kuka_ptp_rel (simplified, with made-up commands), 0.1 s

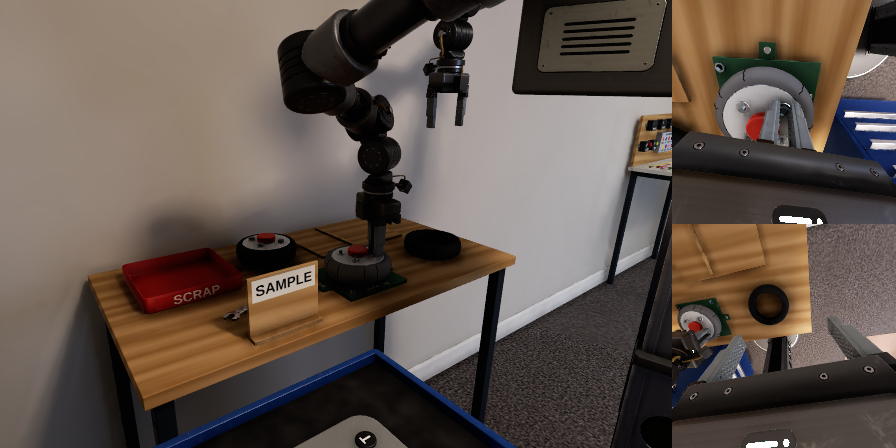R joints 114 43 -121 124 -69 7 -2, 440 -300 1170, 0 0 -100, -19 -98 0, 110. L joints 67 2 -104 82 -72 -21 55, 429 22 914, 0 0 -100, -91 42 0, 13. Torso joints 946. Base. Camera -58 769 1255, 60 -74 -30, -78 -63 1

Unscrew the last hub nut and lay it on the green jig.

L: GRIP(9.5)
